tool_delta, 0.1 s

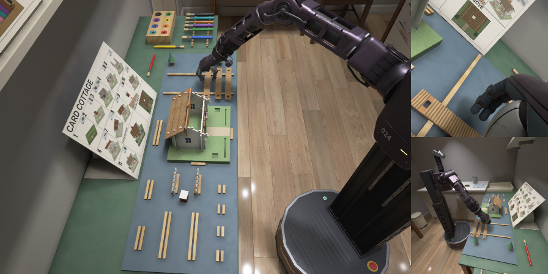R -27 814 918, 2 100 -1, -100 2 8, 29, tips 13 19 104, 20 60 105, 5 60 105, -8 34 55, -18 33 50. Base. Camera 877, -4 80 60, 100 5 0

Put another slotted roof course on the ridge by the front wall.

R502506518497500498500t500500500r500500500l501500499 B500500500
